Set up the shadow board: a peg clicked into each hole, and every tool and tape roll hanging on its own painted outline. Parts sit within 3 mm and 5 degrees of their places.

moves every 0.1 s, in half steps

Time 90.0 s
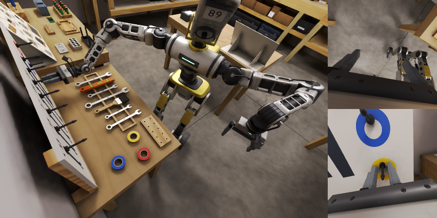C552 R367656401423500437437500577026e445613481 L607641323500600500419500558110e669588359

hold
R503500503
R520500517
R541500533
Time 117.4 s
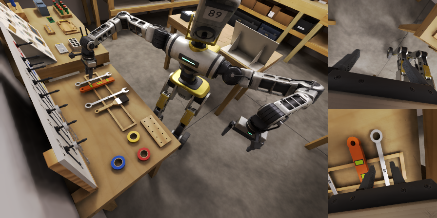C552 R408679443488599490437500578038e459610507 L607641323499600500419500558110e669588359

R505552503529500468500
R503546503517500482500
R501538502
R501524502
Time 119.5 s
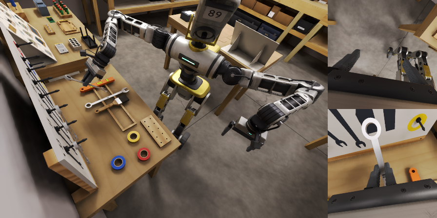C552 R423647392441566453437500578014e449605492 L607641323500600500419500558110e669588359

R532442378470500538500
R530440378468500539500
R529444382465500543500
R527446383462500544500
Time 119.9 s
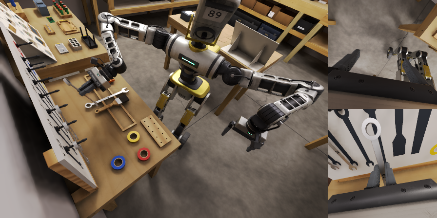C552 R429635366426532441437499578014e443600467 L607641323500600500419500558110e669589359

R521450390463500542500
R514456402468500539500
R501470430479498528500
R488484458490498514500
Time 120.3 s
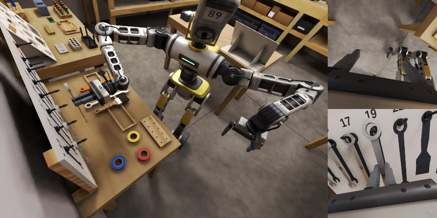C552 R431627347422501437437500578014e444603444 L607641323500600500419500558110e669589359

R486494482497500505500
hold
hold
hold
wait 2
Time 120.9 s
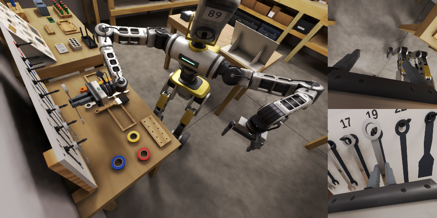C552 R430627346422500437437500578014e444604443 L607641323500600500419500558110e669589359

hold
hold
R491498496
R480498489501500502500
R474500479
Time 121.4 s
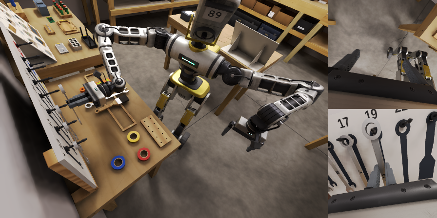C552 R427627344422500437437499578014e444604443 L607641323500600500419500558110e669589359

R471502474
R471504474
R474506479
R483506486
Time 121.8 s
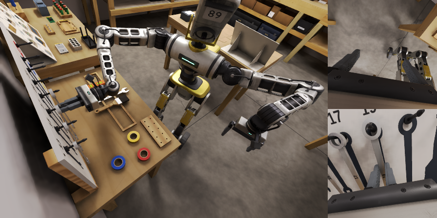C552 R421628339422500437437499578014e445605440 L607641323500600500419500558110e669589359

R490506491
hold
hold
hold
hold
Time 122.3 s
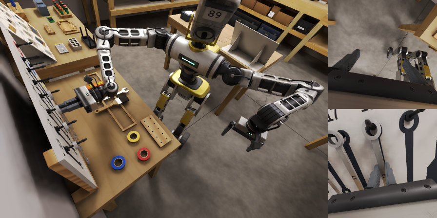C552 R420629339422500437437499578014e445605439 L607641323500600500419500558110e669589359

R500500500500500500517
hold
hold
hold
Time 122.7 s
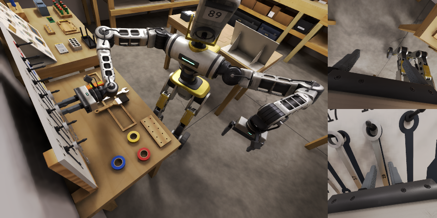C552 R420628339422500437437499578031e445605439 L607641323500600500419500558110e669589359

R503500503e500494500
R524500520e498492508
R544502540502500499500e495492519
R554518565511500488500
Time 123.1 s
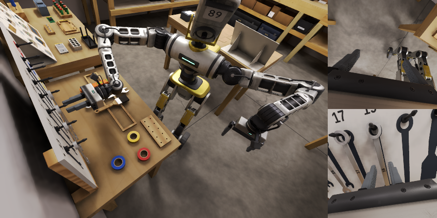C552 R427629344422502437437499578031e445604441 L607641323500600500419500558110e669588359

R550532582518500476509
R534550595528502464500
R517566599535502457500
R506578602539500452500
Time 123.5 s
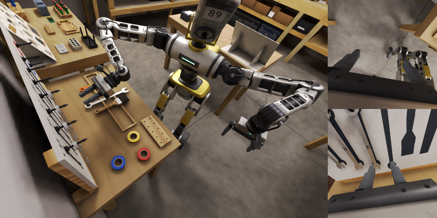C552 R433641365427536442437499578040e442602457 L607641323499600500419500558110e669588359

R500584609539500450500
R496586608539500452500
R493586603539500452500
R494584593539500452500e516500562
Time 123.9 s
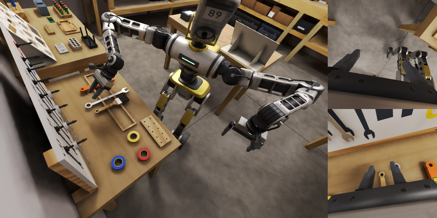C552 R432659387447573457437499577040e444603477 L607641323499600500419500558110e669588359

R494576581536502453500
R496560559528502464500
R499546539519500474500
R499526520
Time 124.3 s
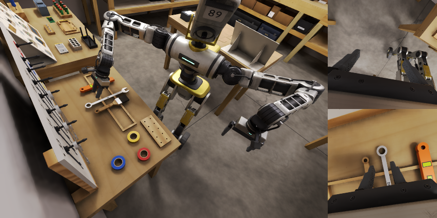C552 R431671398467590472437501578040e446604483 L607641323500600500419500558110e669588359

R499508506505500497500
R500500500
hold
R500502500500500498500
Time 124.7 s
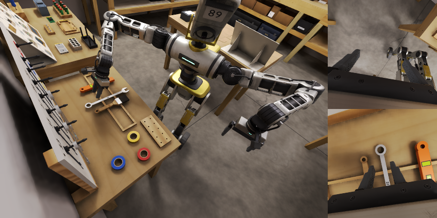C552 R431671399467591473437500577040e446604483 L607641323500600500419500558110e669588359

R500510500506500493500
R498522500512500486500
R500534500521500474500
R503542503529500464500
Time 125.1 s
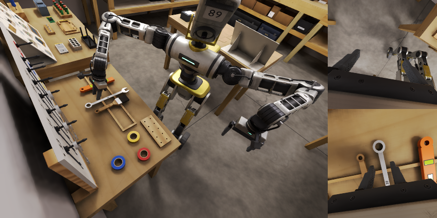C552 R431677399481597484437500578040e444604478 L607641323500600500419500558110e669588359

R505546503530500462500
R505550503527500467500
R503546503517500482500
R502538500506500493500e499506479
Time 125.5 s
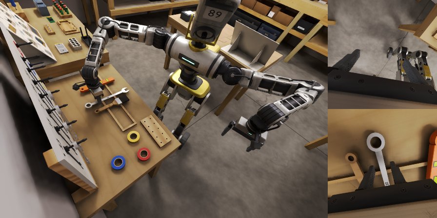C552 R432687399500600500437500577040e442605466 L607641323500600500419500558110e669588359

R502524500e499502494
R500512500500500500460e499502494
hold
hold
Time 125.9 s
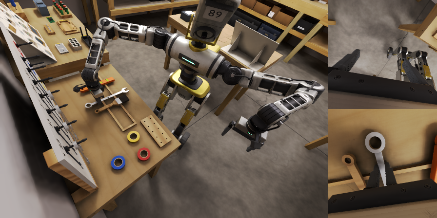C552 R432689399500600500437500577015e442606465 L607641323500600500419500558110e669588359

hold
R500496500
R500476500498500501500
R499448498497500503500
R497410489491500512500
